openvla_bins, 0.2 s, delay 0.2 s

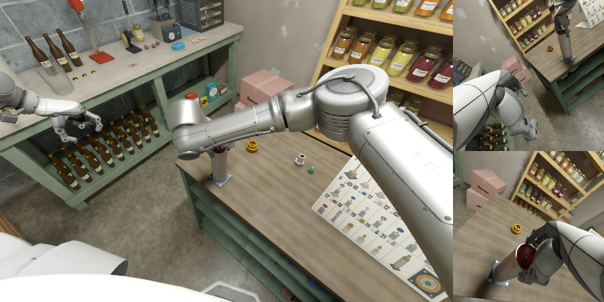R -23 -7 688, -1 65 76, 82 -44 38, 51, tips 12 13 134, 28 81 135, 7 80 135, -11 46 60. L -464 -53 641, 5 69 72, -73 52 -45, 37, tips 13 -14 128, 16 -88 129, 7 -47 80, -11 -43 71. Base. Camera 708, 0 -65 -76

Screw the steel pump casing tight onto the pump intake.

128 128 128 128 128 128 90 128 128 128 128 128 128 128 128 128 128 128 128 128 128 128 128 128 128 92 128 128 128 128 128 128 128 128 128 128 128 128 128 128 128
